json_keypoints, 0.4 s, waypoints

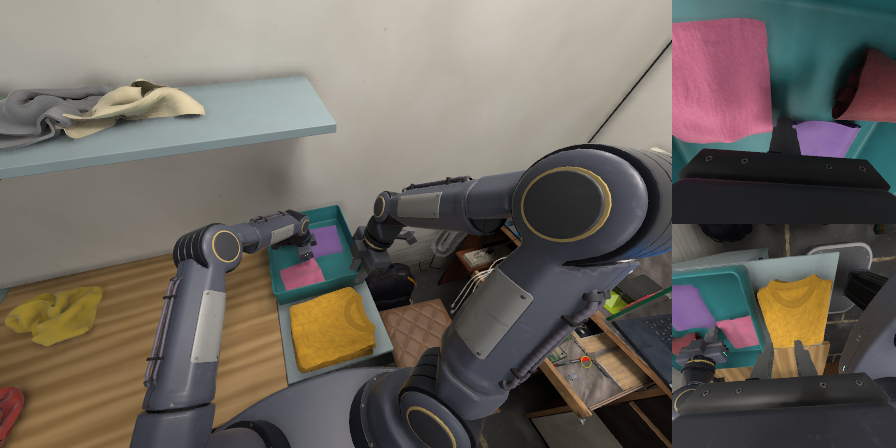R 366 -171 1012, 0 31 -95, -100 0 0, 29. L 608 -74 809, 14 -13 -98, 99 0 14, 0. Base. Camera 50 -23 1572, 65 -19 -73, -28 -96 0
{"right": {"points": [366.7, -208.8, 1125.9, 391.0, -171.2, 1011.9, 341.9, -171.3, 1011.9]}, "left": {"points": [590.7, -57.8, 926.4, 617.5, -73.6, 810.0, 597.7, -73.7, 807.2]}, "base": [0.0, 0.0, 0.000]}

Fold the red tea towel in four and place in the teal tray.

{"right": {"points": [366.5, -208.8, 1126.0, 390.9, -171.2, 1012.0, 341.8, -171.3, 1012.0]}, "left": {"points": [579.2, -47.2, 980.1, 605.5, -62.9, 863.6, 585.7, -63.0, 860.9]}}
